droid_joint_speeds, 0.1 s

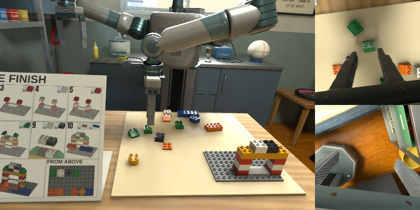R joints 127 63 -106 117 -68 98 -127, 484 -360 271, 0 0 -100, 0 -100 0, 128. L joints 104 29 -114 98 -80 72 5, 622 146 69, 0 0 -100, -86 -52 0, 47. Torso joints 633. Base. Camera 1198 438 399, -83 -39 -39, -44 90 5

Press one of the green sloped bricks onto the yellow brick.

[0.00, 0.00, 0.00, 0.00, 0.00, 0.00, 0.00, 0.00, -0.04, -0.03, -0.01, -0.01, -0.03, -0.02, 0.02, 0.64, 0.000, 0.000, 0.000, 0.00]
